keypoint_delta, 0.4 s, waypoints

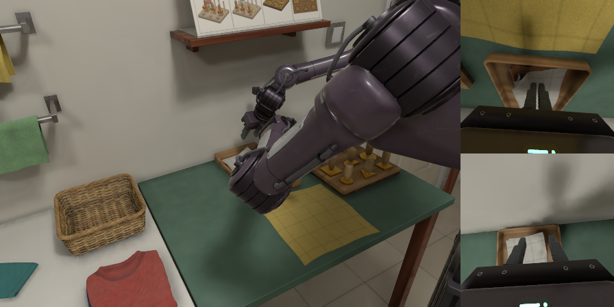R 52 548 1065, -32 83 45, 88 9 47, 44. L 110 601 872, -20 90 39, -88 0 -47, 4. Base. Camera 648, -2 51 86, 100 4 0

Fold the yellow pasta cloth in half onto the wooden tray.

R500500500 L516511506495501499503501503 B500500500
